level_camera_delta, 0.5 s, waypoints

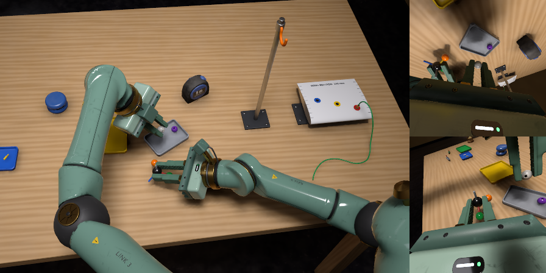R -52 915 499, -89 39 22, 22 -5 97, 21. L -56 877 597, 50 86 9, 43 -34 84, 16. Camera 962, 5 83 55, 100 -6 0

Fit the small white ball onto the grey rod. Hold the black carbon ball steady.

R537481499479503510479 L517446463561533495485
